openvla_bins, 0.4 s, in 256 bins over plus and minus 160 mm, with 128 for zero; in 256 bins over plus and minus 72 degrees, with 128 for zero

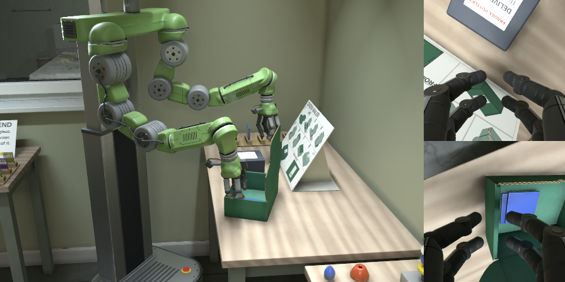R 91 174 1582, 22 81 54, 22 -58 78, 30, tips 18 -23 147, 18 23 147, -18 23 147, -18 -23 147. L 253 -29 2046, 7 96 26, -58 -17 80, 20, tips 18 18 147, 18 -18 146, -18 -18 147, -18 18 146. Base. Camera 1599, -2 -94 -34

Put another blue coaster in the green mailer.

128 128 128 128 128 128 60 128 128 128 128 128 128 128 128 128 128 128 128 127 103 204 129 96 120 41 128 128 128 128 128 128 128 128 128 128 128 128 128 128 128
